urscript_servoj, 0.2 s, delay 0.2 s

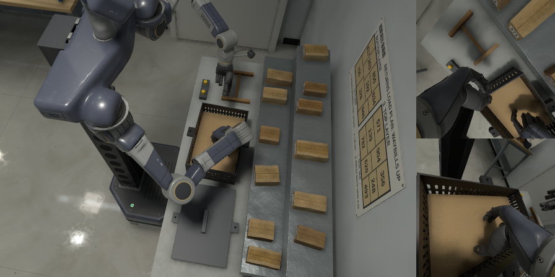R joints 21 52 -80 74 79 -86 -88, 402 -25 82, 11 -10 -99, -72 68 -15, 69, tips 15 5 124, 24 89 125, 6 89 126, -10 40 66, -21 39 60. L joints 70 84 -110 112 86 -63 130, 379 194 169, 0 -77 -64, -4 -64 77, 11, tips 15 -34 124, 24 -61 125, 7 -60 125, -10 -40 66, -21 -39 60. Torso joints 653. Base. Camera 448 -649 1312, -8 47 -88, 98 18 0
servoj([0.3722, 0.9023, -1.4037, 1.2989, 1.3820, -1.5003, -1.5274]) # right
rq_move(72) # right
set_thumb([0.015, 0.005, 0.124]) # right
set_index([0.024, 0.089, 0.125]) # right
set_middle([0.006, 0.089, 0.126]) # right
set_ring([-0.010, 0.040, 0.066]) # right
set_little([-0.021, 0.039, 0.060]) # right
servoj([1.2199, 1.4728, -1.9267, 1.9529, 1.4972, -1.1028, 2.2677]) # left
rq_move(225) # left
set_thumb([0.015, -0.034, 0.124]) # left
set_index([0.024, -0.061, 0.125]) # left
set_middle([0.007, -0.060, 0.125]) # left
set_ring([-0.010, -0.040, 0.066]) # left
set_little([-0.021, -0.039, 0.060]) # left
set_torso([0.653])
set_base([0.000, 0.000, 0.0000])

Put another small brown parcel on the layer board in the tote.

servoj([0.3967, 1.0069, -1.3395, 1.4446, 1.4508, -1.5950, -1.3922]) # right
rq_move(69) # right
set_thumb([0.015, 0.004, 0.124]) # right
set_index([0.024, 0.090, 0.125]) # right
set_middle([0.006, 0.090, 0.125]) # right
set_ring([-0.010, 0.040, 0.065]) # right
servoj([1.2572, 1.4838, -1.9001, 1.9662, 1.4379, -1.0316, 2.1028]) # left
rq_move(224) # left
set_middle([0.006, -0.060, 0.125]) # left
set_little([-0.021, -0.039, 0.059]) # left
set_base([0.000, 0.000, 0.0003])
